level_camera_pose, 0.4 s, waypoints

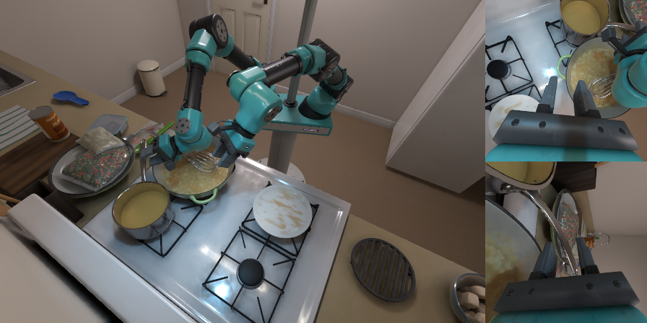R -320 589 515, -92 33 -20, -33 -94 -7, 36. L -53 482 419, -56 79 -26, -43 0 90, 30. Camera 730, 1 76 65, 100 -1 0
R420647379408533480467406493036 L487620355444579474457500590030

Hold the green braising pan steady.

R413649377406528479473404494036 L486638344439573468453500588030
